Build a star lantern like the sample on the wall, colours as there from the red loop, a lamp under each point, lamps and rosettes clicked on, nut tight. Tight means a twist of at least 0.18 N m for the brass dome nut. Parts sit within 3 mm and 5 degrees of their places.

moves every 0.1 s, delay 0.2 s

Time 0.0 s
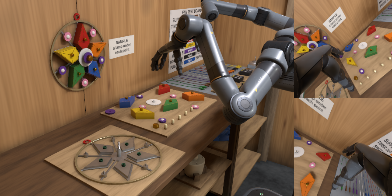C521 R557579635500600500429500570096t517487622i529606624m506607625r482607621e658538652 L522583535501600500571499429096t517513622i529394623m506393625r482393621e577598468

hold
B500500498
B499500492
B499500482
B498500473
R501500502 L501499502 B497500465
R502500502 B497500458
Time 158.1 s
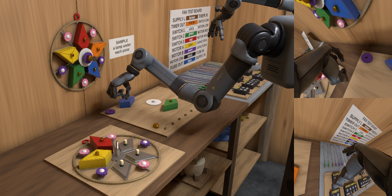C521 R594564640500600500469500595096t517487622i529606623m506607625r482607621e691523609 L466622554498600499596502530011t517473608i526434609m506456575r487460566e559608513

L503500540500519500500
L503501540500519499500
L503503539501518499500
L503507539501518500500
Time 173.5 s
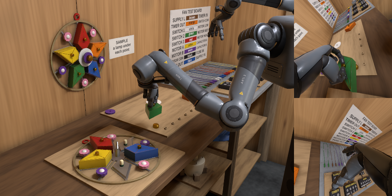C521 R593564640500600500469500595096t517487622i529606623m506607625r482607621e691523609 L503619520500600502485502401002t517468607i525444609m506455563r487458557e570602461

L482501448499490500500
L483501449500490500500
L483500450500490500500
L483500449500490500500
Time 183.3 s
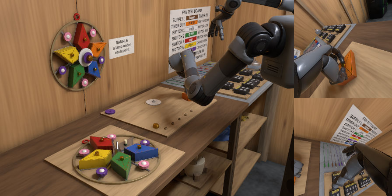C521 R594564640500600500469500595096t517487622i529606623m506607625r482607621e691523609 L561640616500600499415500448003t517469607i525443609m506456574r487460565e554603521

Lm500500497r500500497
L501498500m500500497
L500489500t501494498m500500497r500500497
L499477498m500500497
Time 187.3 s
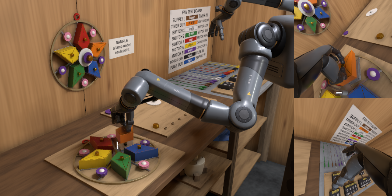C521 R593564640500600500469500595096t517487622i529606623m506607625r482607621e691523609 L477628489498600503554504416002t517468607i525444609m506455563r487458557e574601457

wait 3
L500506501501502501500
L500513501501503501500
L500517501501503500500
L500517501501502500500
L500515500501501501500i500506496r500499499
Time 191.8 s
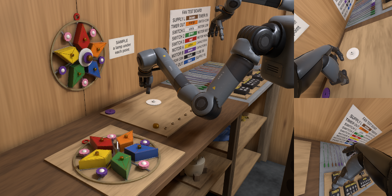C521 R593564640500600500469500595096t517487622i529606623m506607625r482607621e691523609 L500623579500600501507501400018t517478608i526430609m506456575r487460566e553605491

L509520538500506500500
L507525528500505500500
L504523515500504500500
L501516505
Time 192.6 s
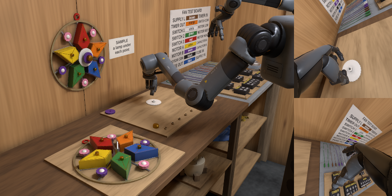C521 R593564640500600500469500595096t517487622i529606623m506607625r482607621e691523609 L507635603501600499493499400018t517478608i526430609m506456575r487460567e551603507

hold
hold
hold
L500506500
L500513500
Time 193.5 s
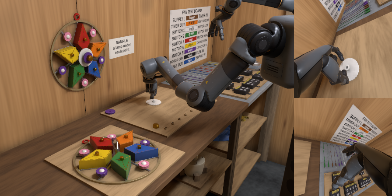C521 R593564640500600500469500595096t517487622i529606623m506607625r482607621e691523609 L507641603501600499493499400018t517478608i526430609m506456575r487460567e552604507

L500509500t500495500i499505500
L501503500
L501501500t500497500i499505500
Li499505500
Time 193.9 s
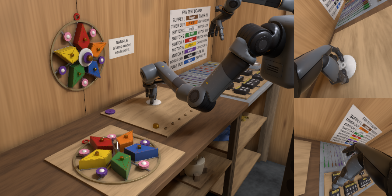C521 R593564640500600500469500595096t517487622i529606623m506607625r482607621e691523609 L507647603501600499493499400013t517474608i526434609m506456575r487460567e553605507

Lt500498500i499505500
Lt500498500i500505500
Lt500497500i500505500
Lt500500499i500501499
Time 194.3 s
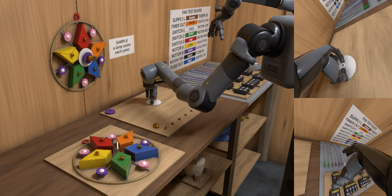C521 R594564640500600500469500595096t517487622i529606623m506607625r482607621e691523609 L507647603501600499493499400007t517471608i525440609m506456575r487460567e553605507

Lt501498499i500502498m500500499r500500499
Lt501496498i500504497m500500497r500500497
Li500504498
Lt500496498i499505498m500500497r500500497
L500497500t500496499m500500497r500500497
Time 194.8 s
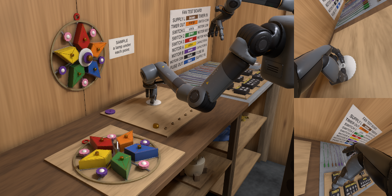C521 R593564640500600500469500595096t517487622i529606623m506607625r482607621e691523609 L507647603501600499493499400006t517471607i525441609m506456573r487460565e553605507

L500487500m500500497r500500497
L499475499t501496499m500500497r500500497e498499500
L498463492500497501500e498499495
L496456482500493500500m500500497r500499497
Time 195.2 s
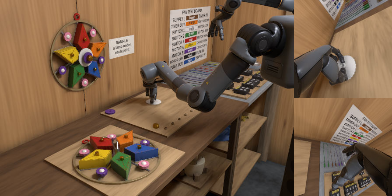C521 R593564640500600500469500595096t517487622i529606623m506607625r482607621e691523609 L507645603501600499493499400005t517471607i525441609m506456569r487460561e553605507

L493462468500490500500
L490474456500488500500m500500497
L488486449500488499500m500499498r500499499
L487494446500488499500
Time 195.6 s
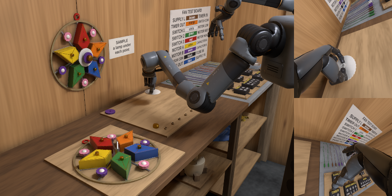C521 R594564640500600500469500595096t517487622i529606623m506607625r482607621e691523609 L505629595500600500502500400006t517471607i525441609m506456566r487459558e552605502

L487499445499487500500
L487500446499487500500
L488501446500487500500e519503474
L488501445500488500500e520502476
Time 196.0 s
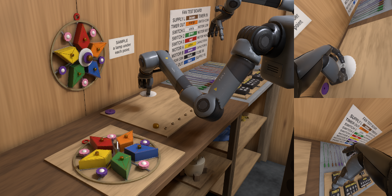C521 R593564640500600500469500595096t517487622i529606623m506607625r482607621e691523609 L498625573500600500521500402006t517471607i525441609m506455564r487458557e557606486

L488501446499488500500
L487500446499487499500
L487500446500487499500
L488501446500488500500
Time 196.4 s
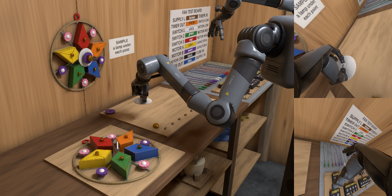C521 R593564640500600500469500595096t517487622i529606623m506607625r482607621e691523609 L492625549500600500539500408006t517471607i525441609m506455564r487458557e565607475

L488501445499488500500
L488500447499488500500
L488500447499488500500
L488500447499488500500
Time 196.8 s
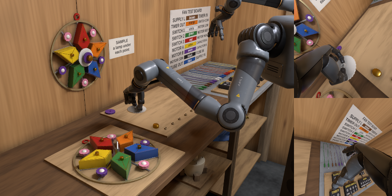C521 R593564640500600500469500595096t517487622i529606623m506607625r482607621e691523609 L486625526500600501556500417006t517471607i525441609m506455564r487458557e571606466

L488500446500487500500
L488501446500487500500
L488501445499487500500
L488501447499488500500e502496494
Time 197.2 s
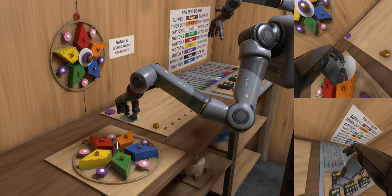C521 R593564640500600500469500595096t517487622i529606623m506607625r482607621e691523609 L479625503500600500570500429006t517471607i525441609m506455564r487458557e576604460

L488502449500488500500
L489504454500489500500
L493506466499493501500
L496507479499496501500
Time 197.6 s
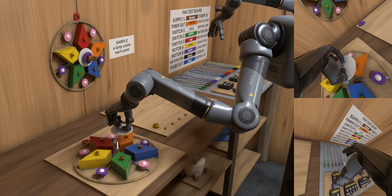C521 R593564640500600500469500595096t517487622i529606623m506607625r482607621e691523609 L473625480501600501582500443006t517471607i525441609m506455564r487458557e576602457

L498504491
hold
hold
hold
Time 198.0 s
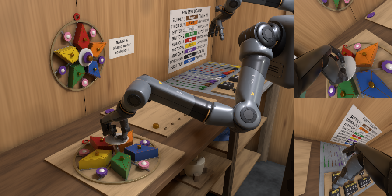C521 R593564640500600500469500595096t517487622i529606623m506607625r482607621e691523609 L470628469500600500586500450006t517471607i525441609m506455564r487458557e576601455

hold
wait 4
L500501500
L500504501
L500506501
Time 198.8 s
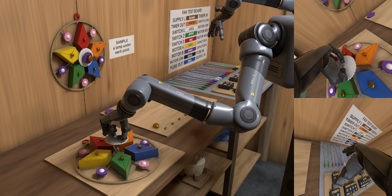C521 R593564640500600500469500595096t517487622i529606623m506607625r482607621e691523609 L470628469500600500586500450006t517471607i525441609m506455564r487458557e576601455

L500505501
L501505500
L501506500
L500506500
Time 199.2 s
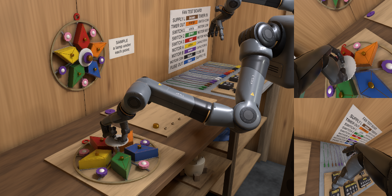C521 R593564640500600500469500595096t517487622i529606623m506607625r482607621e691523609 L470630470500600500586500450006t517471607i525441609m506455564r487458557e577601456

L500505500500500499500
L500505500
L500505500
L500505500
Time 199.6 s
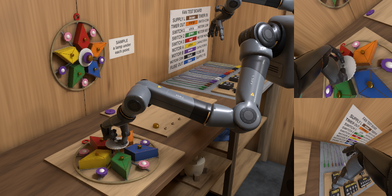C521 R593564640500600500469500595096t517487622i529606623m506607625r482607621e691523609 L470632470500600500586500450006t517471607i525441609m506455564r487458557e577601456

L500505500
L500506500
L500506500
L501505500
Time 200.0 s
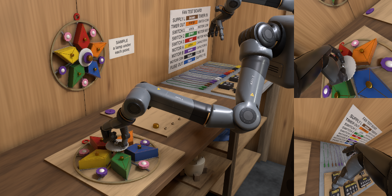C521 R593564640500600500469500595096t517487622i529606623m506607625r482607621e691523609 L470635470501600500586499450006t517471607i525441609m506455564r487458557e577602457

L501503500
hold
L500500500
hold
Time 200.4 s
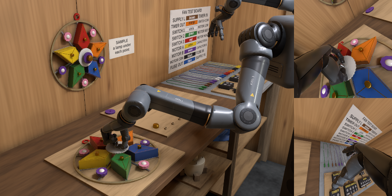C521 R593564640500600500469500595096t517487622i529606623m506607625r482607621e691523609 L470637470500600500586500450006t517471607i525441609m506455564r487458557e577602457

Lm500500499r500499499
Lt501499499i500502499
L500499500t500501500i500499500m500500501r500501500
Lm500500501r500501501
Lt500502500i500498500
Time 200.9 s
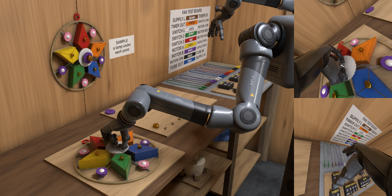C521 R593564640500600500469500595096t517487622i529606623m506607625r482607621e691523609 L470637470500600500586500450006t517471607i525441609m506455563r486457556e577602457

Lt500503500i500498500
Lt500505500i501495500
Lt500506501i501491500m500501505r500501504
Lt501503500m500501507r500502506
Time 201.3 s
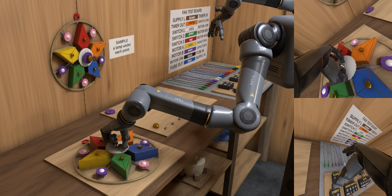C521 R593564640500600500469500595096t517487622i529606623m506607625r482607621e691523609 L470637470500600500586500450010t517473607i525439609m506455564r487458557e577602457

Lt500501500m500501507r500502506
L500498500t500501500i500497500m500500505r500500505
L500488502t500507500i501493500m500500504
L499477507t500510502i501491502r500500502
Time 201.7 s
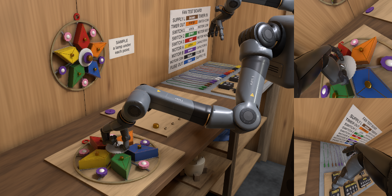C521 R593564640500600500469500595096t517487622i529606623m506607625r482607621e691523609 L470637470500600500586500450018t517478608i526430609m506456571r487460563e577602457

L495472520500501500500
L492472533500502499500t500504502r500500501
L489479544500503499500
L487489550499503499500
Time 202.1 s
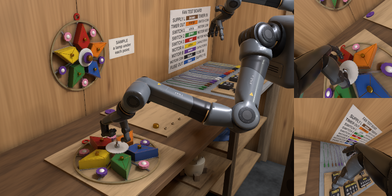C521 R594564640500600500469500595096t517487622i529606623m506607625r482607621e691523609 L469629474500600500586500449031t517487609i527421611m506457575r487460566e575601457

L487495552
L488498552500502500500
L488499552500503500500
L487499552500503500500
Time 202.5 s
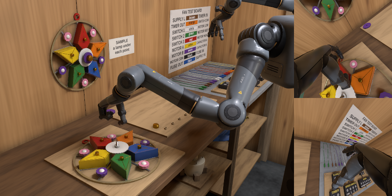C521 R593564640500600500469500595096t517487622i529606623m506607625r482607621e691523609 L465623495502600499584498446033t517488610i527420611m506457575r487460567e566601462

L487500552500503499500
L487500553
L488499553500502500500
L488499553499503500500
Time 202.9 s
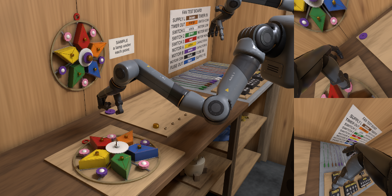C521 R594564640500600500469500595096t517487622i529606623m506607625r482607621e691523609 L461623518503600498582496443033t517488610i527420611m506457575r487460567e557601472

L488499552499503500500
L488500553500503500500
L488503553
L488508550500502500500
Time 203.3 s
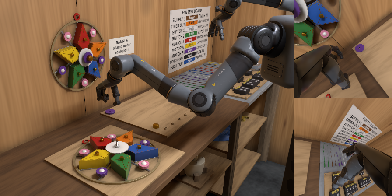C521 R594564640500600500469500595096t517487622i529606623m506607625r482607621e691523609 L456623541504600497580495440033t517488610i527420611m506457575r487460567e547598485

L490517544500503500500
L492524535500503500500
L496525521
L499520509
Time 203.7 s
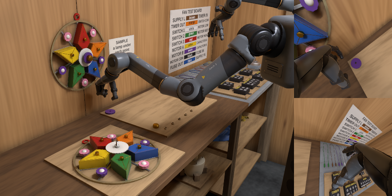C521 R593564640500600500469500595096t517487622i529606623m506607625r482607621e691523609 L452627562505600496577494437033t517488610i527420611m506457575r487460567e540594500

L501512502
hold
hold
hold
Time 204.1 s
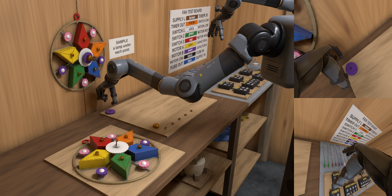C521 R593564640500600500469500595096t517487622i529606623m506607625r482607621e691523609 L451635568505600496576493436033t517488610i527420611m506457575r487460567e540594505

hold
hold
hold
L500506500
L500514500
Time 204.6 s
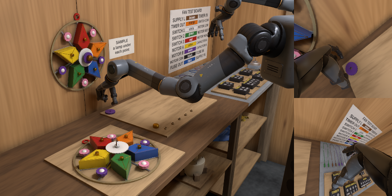C521 R593564640500600500469500595096t517487622i529606623m506607625r482607621e691523609 L451635568505600496577494436033t517488610i527420611m506457575r487460567e540594505

L501520500
L501522501
L501521501
L500516500t500497498i500503498
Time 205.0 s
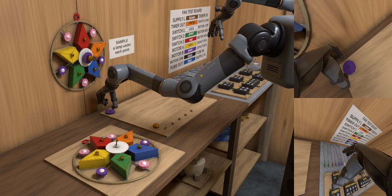C521 R593564640500600500469500595096t517487622i529606623m506607625r482607621e691523609 L451641568505600496577494436033t517488610i527420611m506457575r487460567e541595506

L500510500t500495497i499505498
L500505500
Lt500496499i499504500
Lt501499500i500503499
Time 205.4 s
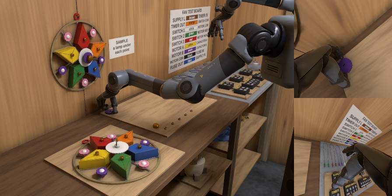C521 R593564640500600500469500595096t517487622i529606623m506607625r482607621e691523609 L451647568505600496577494436028t517485608i527424609m506457575r487460567e542596507

Lt501497500i500505499m500500497r500500498
Lt501496499i500505498r500500497
Lt500495499i499506498m500500497
Lm500500497r500500497
Lm500500497r500500497
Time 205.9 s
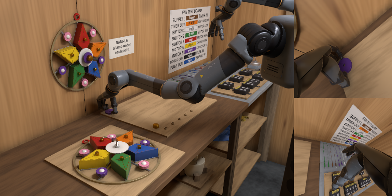C521 R594564640500600500469500595096t517487622i529606623m506607625r482607621e691523609 L451648568505600496577494436026t517483608i527425609m506456572r487460564e542596507

L500501500
Lm500500497r500500497
hold
Lm500500497r500499497
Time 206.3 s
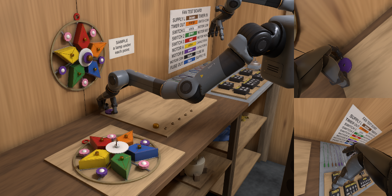C521 R594564640500600500469500595096t517487622i529606623m506607625r482607621e691523609 L451648568505600496577494436026t517483608i527425609m506456569r487460561e542596507

L500497500
L500492500m500500497r500499498
L500483499
L500473498
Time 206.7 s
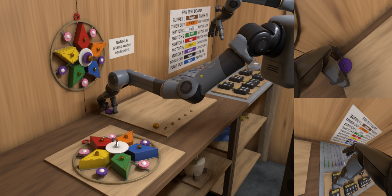C521 R593564640500600500469500595096t517487622i529606623m506607625r482607621e691523609 L451647568505600496577494436026t517483608i527425608m506456566r487459558e542596507

L502462491500499500500i500505499m500499499r500499499
L505457481500497499500
L508464466499495499500
L510476455499493499500e511508472
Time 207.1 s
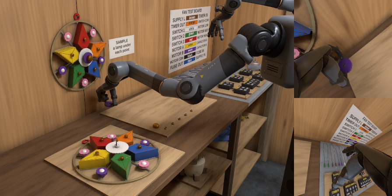C521 R593564640500600500469500595096t517487622i529606623m506607625r482607621e691523609 L451634565505600496577494437026t517483608i527425608m506456563r487458557e541595504

L511487448500493499500
L512495446500493499500
L513499445499493499500
L513501445499494499500
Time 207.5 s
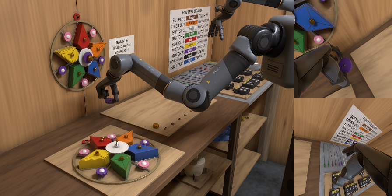C521 R593564640500600500469500595096t517487622i529606623m506607625r482607621e691523609 L455624546505600497583494444026t517483608i527425609m506455563r486457556e545598492

L513501445499494499500
L513501445499493498500
L513501445499493498500
L513501446499494499500
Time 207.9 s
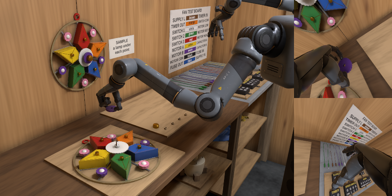C521 R593564640500600500469500595096t517487622i529606623m506607625r482607621e691523609 L460624522507600496588492453026t517483608i527425609m506455563r486457556e553601478

L513500446500494499500
L512500446500493499500
L512501447499493499500
L513502447499493499500
